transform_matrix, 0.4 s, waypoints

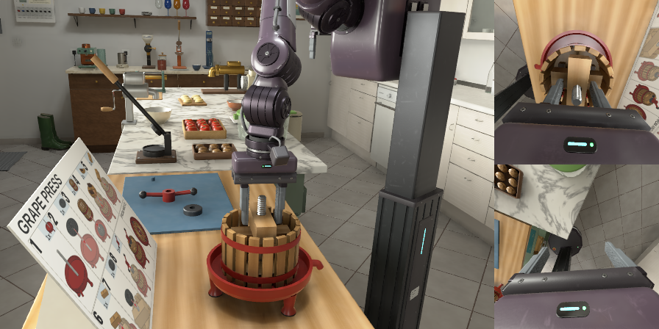R 422 -206 395, 0 0 -100, 0 -100 0, 110. L -142 616 161, 0 0 -100, 53 85 0, 52. Base. Camera -675 1121 500, 72 -63 -31, -65 -76 3
right matrix: 1.000 0.000 -0.002 0.422 0.000 -1.000 -0.001 -0.206 -0.002 0.001 -1.000 0.395; gripper: 0.110
left matrix: -0.845 0.535 0.002 -0.142 0.535 0.845 0.004 0.616 0.000 0.004 -1.000 0.161; gripper: 0.052
base: 0.000 0.000 0.000

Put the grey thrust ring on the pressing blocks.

right matrix: 1.000 0.000 -0.001 0.422 0.000 -1.000 0.000 -0.207 -0.001 0.000 -1.000 0.395
left matrix: -0.849 0.528 0.008 -0.134 0.528 0.849 0.000 0.613 -0.007 0.004 -1.000 0.232
